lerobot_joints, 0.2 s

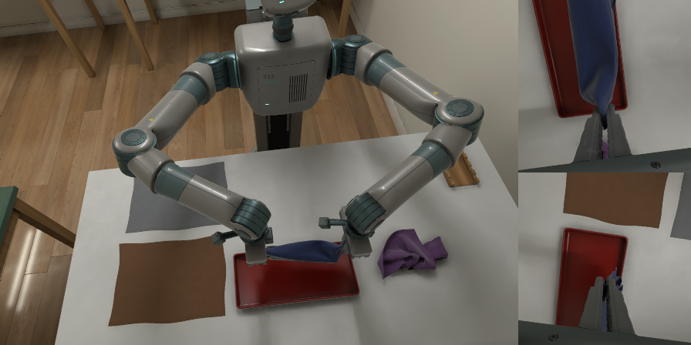R joints 107 29 -101 87 -75 89 -33, 663 -159 1027, 0 0 -100, -100 1 0, 7. L joints 105 23 -105 86 105 -83 -30, 665 99 983, 0 0 -100, -100 1 0, 8. Torso joints 664. Base. Camera 937 -133 1934, -51 1 -86, 11 99 -6
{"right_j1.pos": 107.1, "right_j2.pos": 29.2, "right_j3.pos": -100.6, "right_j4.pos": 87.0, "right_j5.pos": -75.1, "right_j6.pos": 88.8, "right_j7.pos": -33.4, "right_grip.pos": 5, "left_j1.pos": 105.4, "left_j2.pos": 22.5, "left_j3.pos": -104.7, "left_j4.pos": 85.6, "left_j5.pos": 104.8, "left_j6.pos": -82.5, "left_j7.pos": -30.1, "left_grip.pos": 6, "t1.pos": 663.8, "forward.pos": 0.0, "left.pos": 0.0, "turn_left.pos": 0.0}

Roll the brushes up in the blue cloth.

{"right_j1.pos": 107.1, "right_j2.pos": 29.2, "right_j3.pos": -100.6, "right_j4.pos": 87.0, "right_j5.pos": -75.1, "right_j6.pos": 88.8, "right_j7.pos": -33.4, "right_grip.pos": 3, "left_j1.pos": 105.4, "left_j2.pos": 22.5, "left_j3.pos": -104.7, "left_j4.pos": 85.6, "left_j5.pos": 104.8, "left_j6.pos": -82.6, "left_j7.pos": -30.1, "left_grip.pos": 6, "t1.pos": 663.9, "forward.pos": -0.1, "left.pos": 0.0, "turn_left.pos": 0.0}
